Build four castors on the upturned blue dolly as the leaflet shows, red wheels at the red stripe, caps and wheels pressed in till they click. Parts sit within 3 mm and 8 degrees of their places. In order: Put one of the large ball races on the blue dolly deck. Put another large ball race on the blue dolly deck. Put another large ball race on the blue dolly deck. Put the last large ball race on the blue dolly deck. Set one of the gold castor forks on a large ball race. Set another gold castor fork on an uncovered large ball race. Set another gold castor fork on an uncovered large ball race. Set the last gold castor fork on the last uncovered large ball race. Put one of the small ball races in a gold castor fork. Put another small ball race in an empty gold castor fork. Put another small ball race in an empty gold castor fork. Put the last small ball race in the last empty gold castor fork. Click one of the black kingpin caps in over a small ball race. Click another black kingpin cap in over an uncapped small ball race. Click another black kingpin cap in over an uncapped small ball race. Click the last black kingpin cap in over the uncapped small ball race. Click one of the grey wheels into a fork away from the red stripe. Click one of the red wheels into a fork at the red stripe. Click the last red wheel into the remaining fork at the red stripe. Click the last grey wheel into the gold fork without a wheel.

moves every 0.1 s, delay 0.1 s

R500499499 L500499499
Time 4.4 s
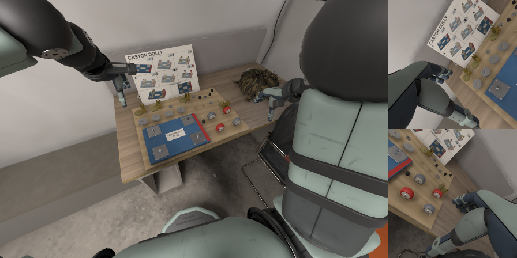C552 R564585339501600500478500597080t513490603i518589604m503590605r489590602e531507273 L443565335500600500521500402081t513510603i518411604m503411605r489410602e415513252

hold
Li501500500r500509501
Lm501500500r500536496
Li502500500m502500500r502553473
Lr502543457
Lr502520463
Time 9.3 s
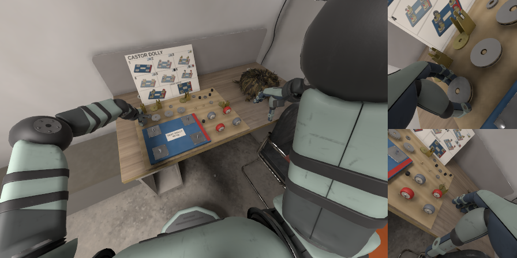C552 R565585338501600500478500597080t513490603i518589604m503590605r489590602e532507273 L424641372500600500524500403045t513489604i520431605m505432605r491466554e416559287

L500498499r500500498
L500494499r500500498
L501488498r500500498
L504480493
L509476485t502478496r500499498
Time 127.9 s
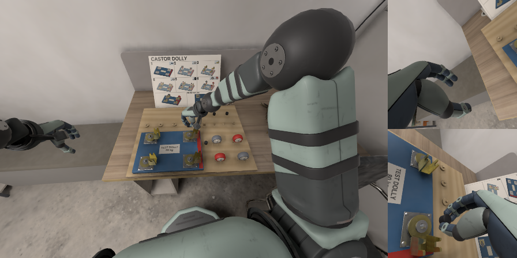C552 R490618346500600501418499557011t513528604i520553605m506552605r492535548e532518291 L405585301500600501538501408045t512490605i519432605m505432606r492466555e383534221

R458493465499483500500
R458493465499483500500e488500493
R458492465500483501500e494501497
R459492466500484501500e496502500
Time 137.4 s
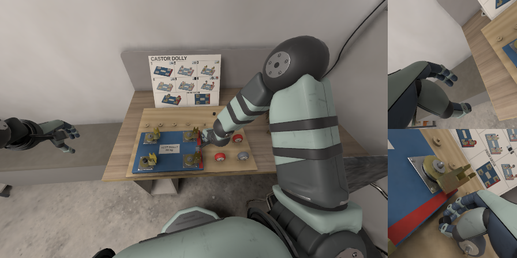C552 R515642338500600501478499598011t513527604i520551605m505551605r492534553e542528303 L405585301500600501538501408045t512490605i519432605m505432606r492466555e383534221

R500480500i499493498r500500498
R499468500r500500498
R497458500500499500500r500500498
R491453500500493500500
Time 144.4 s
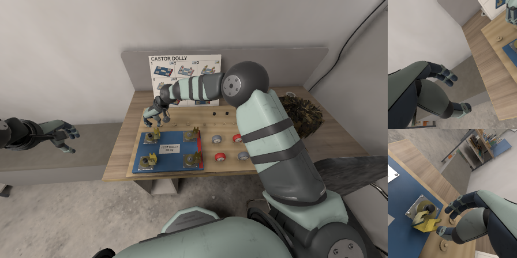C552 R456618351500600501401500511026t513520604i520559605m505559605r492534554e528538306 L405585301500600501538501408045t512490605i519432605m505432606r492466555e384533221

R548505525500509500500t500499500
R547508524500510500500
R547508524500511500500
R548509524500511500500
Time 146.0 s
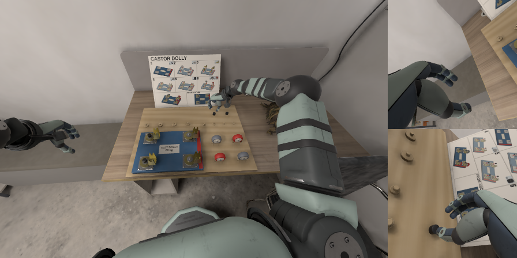C552 R530632390500600500420500560027t513519604i520560605m505559605r492534555e563551314 L405585301500600501538501408045t512490605i519432605m505432606r492466555e383534221

hold
hold
hold
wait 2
R499499498
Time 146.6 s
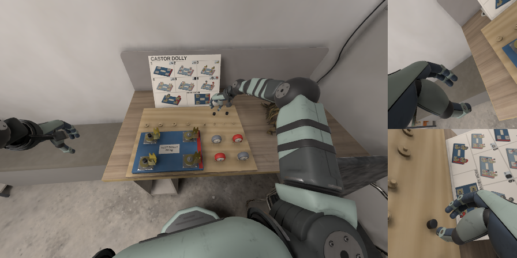C552 R531632391500600500421500561027t513519604i520560605m505559605r492534555e564552314 L405585301500600501538501408045t512490605i519432605m505432606r492466555e383534221

hold
hold
hold
R501505499t500501500i500499500
R501512499501500500500t500506499i499497500m500498500r500500499
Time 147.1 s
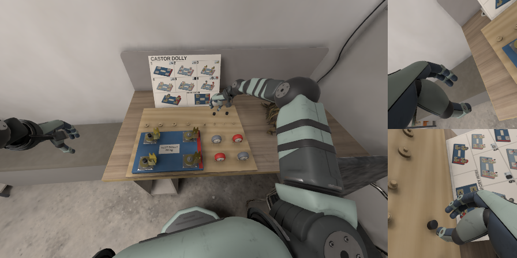C552 R531632390500600500420500561027t513519604i520560605m505559605r492534555e564552314 L405585301500600501538501408045t512490605i519432605m505432606r492466555e383534221

R500516499t500501500i500499500m500499500r500500501
R500517499t500502500i500499500r500499500
R500515499t500506499i500497499m500497499r500500499
R501512498t500502500i500497500m500498500r499500500
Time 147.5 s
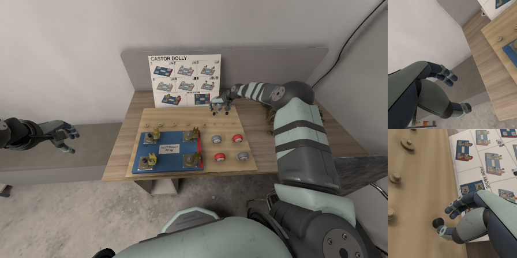C552 R531638390500600501420500561023t513522604i520558605m505558605r492534556e563556315 L405585301500600501538501408045t512490605i519432605m505432606r492466555e383534221

R500506499t500503500i500496500m500495500r500500501
Rt500502501i500497501m500497501r500500501
R500499499i500496500m500496500
Rt500503500i500495500m500496500
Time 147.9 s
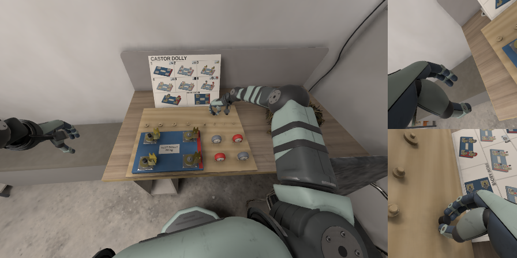C552 R531642390500600501420500561015t513526604i520554605m505554605r491534556e563558316 L405585301500600501538501408045t512490605i519432605m505432606r492466555e383534221

Rt500500499m500495500
Rt500501499i500499499m501500500
Rt501507498i499498499m500500499r500500499
Rt501512497i499497498m500498498r500500498
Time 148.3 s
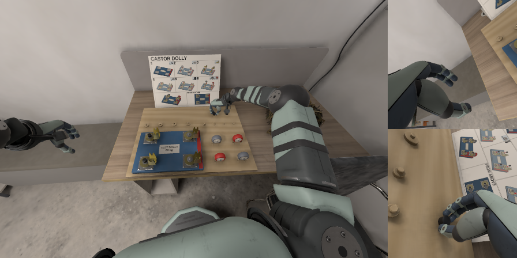C552 R531642390500600501420500561013t512525604i520551605m506551605r491534556e563558316 L405585301500600501538501408045t512490605i519432605m505432606r492466555e383534221

Rt501513497i499494499m499496498r500500497
R500498499i499493498m500495498
R500490499t501510497r500500498
R499481497r500500498
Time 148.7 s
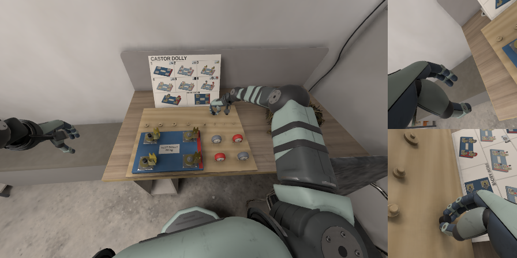C552 R531641390500600501420500561010t512528604i520552606m505551605r491534553e563557316 L405585301500600501538501408045t512490605i519432605m505432606r492466555e383534221

R492475489500497500500r500500498
R484474479500493500500e502473490
R476476470500490500500t501509498i499494498m499497499r500500498
R472479465500487500500t501507498i499495498r500501498
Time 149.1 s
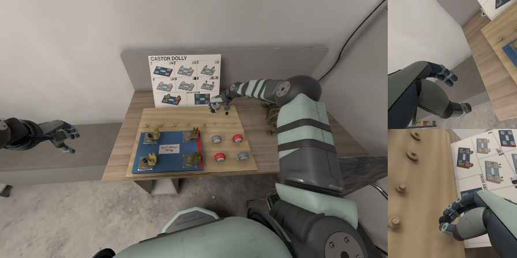C552 R526631385500600501417499555010t512528604i520552605m506551604r491534551e564546312 L405585301500600501538501408045t512490605i519432605m505432606r492466555e383534221

R470482463500485500500t501508498r500501498
R470484462500484500500t502510497i499494498r500501498
R469486462499484500500t502511496m500496498
R469486462499484500500r500501499
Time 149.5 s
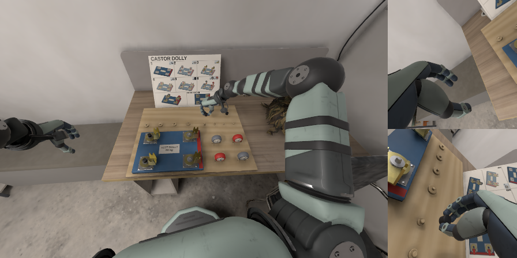C552 R515625371500600502408499538011t512528604i520552605m505551605r491535548e561537308 L405585301500600501538501408045t512490605i519432605m505432606r492466555e383534221

R469487462500484500500r500501499
R470489462500485500500t501510497
R472494465499487500500
R476500470499490500500t501508498m500497499
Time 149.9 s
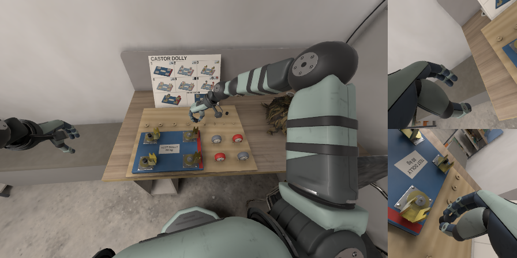C552 R501619355500600501401500516010t513528604i520552605m505550604r491536547e556530304 L405585301500600501538501408045t512490605i519432605m505432606r492466555e383534221

R484507480500493500500t501507499i499495499m500498500
R492510489500496501500
R498508495t501507498
hold
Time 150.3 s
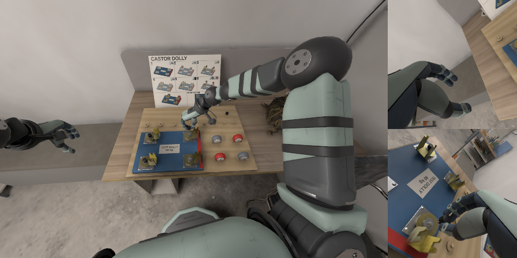C552 R493622346500600501400500504011t513528605i520552606m505551605r491536547e551529304 L405585301500600501538501408045t512490605i519432605m505432606r492466555e383534221

hold
hold
Rt501508497i499494498
Rm500497498
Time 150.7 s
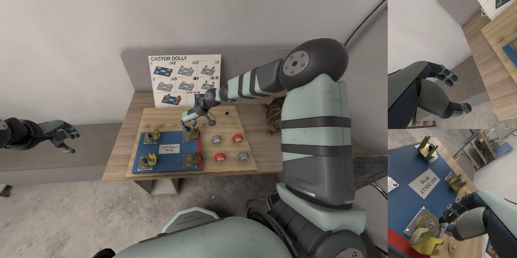C552 R493622346500600501400500504011t513528604i520552606m505551605r491536547e551529304 L405585301500600501538501408045t512490605i519432605m505432606r492466555e383534221

hold
R502500500t501509498
hold
hold
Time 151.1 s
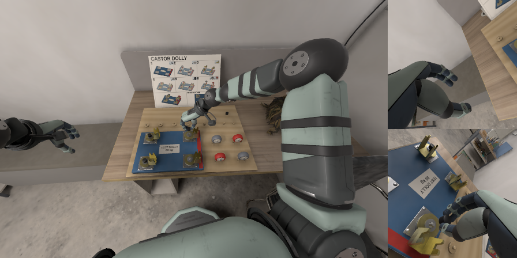C552 R493622346500600501400500505010t512528604i520551605m505551604r491536547e551529304 L405585301500600501538501408045t512490605i519432605m505432606r492466555e383534221

hold
R501504499500499500500t502511497i499493498m500496499
R501509499t503518493i498490496m500493497
R501513500t503519493i498489496m500492497
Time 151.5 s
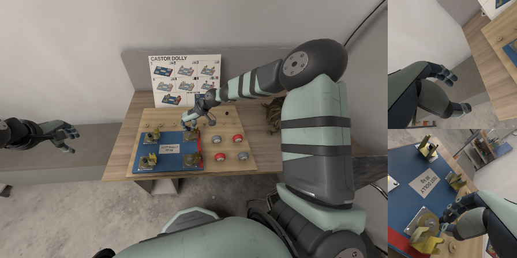C552 R493623346500600501400500504010t512528604i520551605m505551604r491536547e551530305 L405585301500600501538501408045t512490605i519432605m505432606r492466555e383534221

R500514500501500500500t503519493i498488496
R500514499t502516495i498490497m500494498
R501513498
R501511499
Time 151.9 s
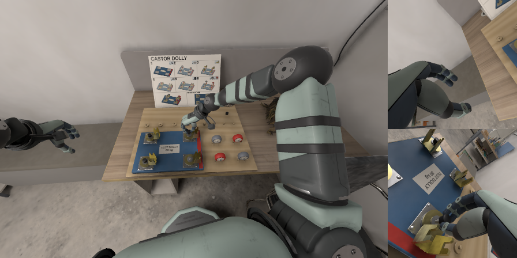C552 R493630346500600501400500504009t513529604i521551606m505550605r491536547e549534308 L405585301500600501538501408045t512490605i519432605m505432606r492466555e383534221

R501508499
R501507499
R501507499t503517493i498489496
Rt503519492i498488495m499493496
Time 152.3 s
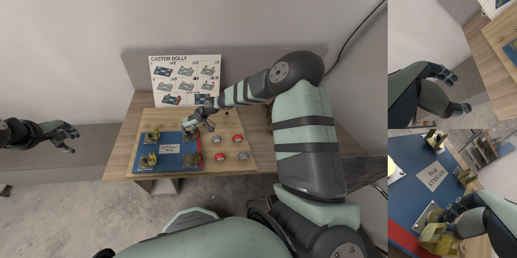C552 R493633346499600502400499504009t512528604i520551605m505550604r491536547e549536309 L405585301500600501538501408045t512490605i519432605m505432606r492466555e383534222

Rt504522490m499492496
R502500499t504523490i497488495
R502496499m500493498
R501495498i497487495m500493497
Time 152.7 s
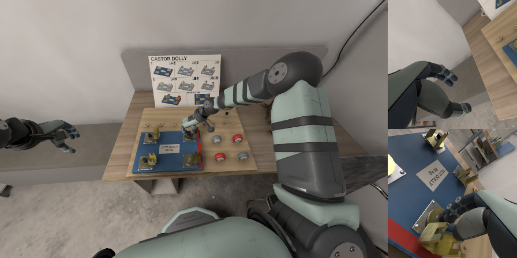C552 R493633346500600502400499504008t512529604i521551605m504549604r491536547e549536309 L405585301500600501538501408045t512490605i519432605m505432606r492466555e383534221

Rt503516495i498490497m500495498
Rt503518493i498489496m500494497
R501497499500500500500t504520492i498487496m500493497
R501497499t504523491i498486495m500492496
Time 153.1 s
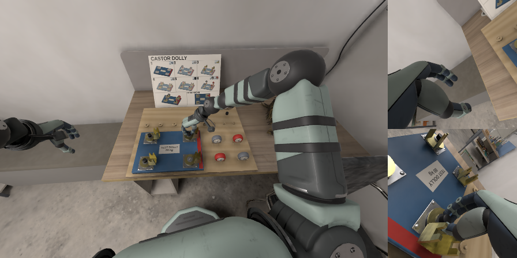C552 R493632346500600501400500504009t512528604i520551605m504549604r491536547e549535308 L405585301500600501538501408045t512490605i519432605m505432606r492466555e383534221

R501499499
hold
Ri497486494
hold
R501499499
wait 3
Rt504521491
R501498499t502510497i498493498m500496499
R501497499t500499500i500501500m500500501
Rm500501500
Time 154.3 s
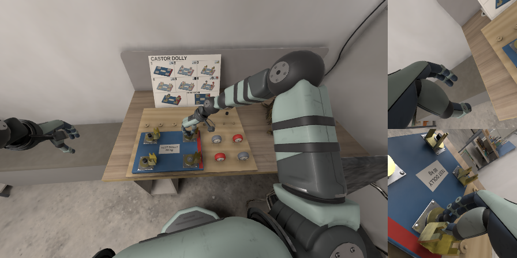C552 R493632346500600501400500504009t513529604i521551605m504549604r491536547e549535308 L405585301500600501538501408045t512490605i519432605m505432606r492466555e383534221

hold
R501498499t500500499i500500499m500501499
R501497499t500499500i500501500
R501489499t500495500i500505500m500505500r500500501
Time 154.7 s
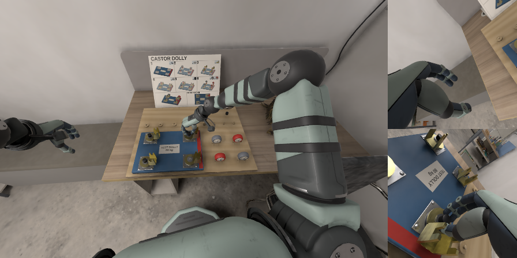C552 R493632346500600501400500504013t512526604i521553605m504551605r491536547e549534308 L405585301500600501538501408045t512490605i519432605m505432606r492466555e383534221

R501479499t500494500i499506500m500506500r500499504
R506467503500501500500t500496500i499503500r500498505
R513462509500503500500t500499500i499499500m501501500r500498506
R525470519500507500500t500498500i500501500m501503501
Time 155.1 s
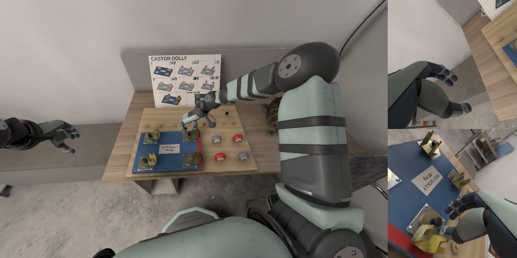C552 R494623347500600501400500504023t512521604i520558605m504557605r491535550e551530305 L405585301500600501538501408045t512490605i519432605m505432606r492466555e383534221

R536484527500510500500i500502500r500500503
R542498532500512500500
R543508532500513500500m500501500
R542513532500514500500r500500501
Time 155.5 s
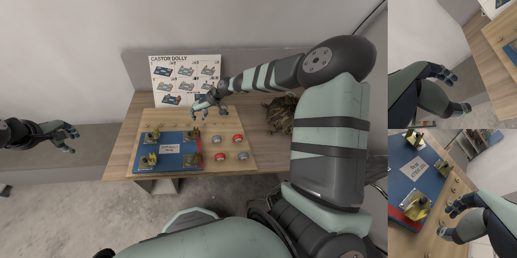C552 R507616357500600501402500518027t512520604i520559605m505559606r491534555e559528303 L405585301500600501538501408045t512490605i519432605m505432606r492466555e383534221

R541515532500514500500
R541515532500514500500
R541515531500515500500
R542515531500514500500
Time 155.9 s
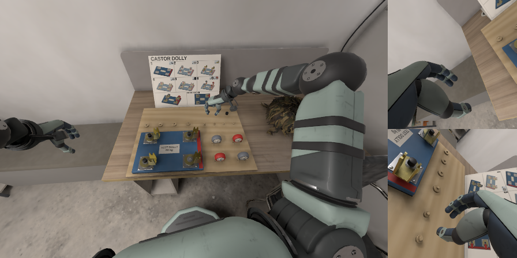C552 R527623373500600500408500540027t512520604i520560605m505560605r491534556e568538307 L405585301500600501538501408045t512490605i519432605m505432606r492466555e383534221

R542515531501513500500
R538513530501511500500
R534512526500509499500
R526509520500507499500
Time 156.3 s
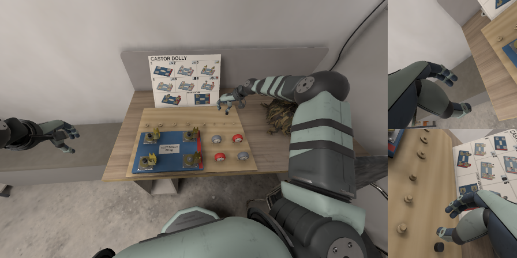C552 R545629386500600500417500556027t512520604i520560605m505560605r491534556e572551311 L405585301500600501538501408045t512490605i519432605m505432606r492466555e383534221

R517506513501504500500
R509502506501502500500
hold
hold
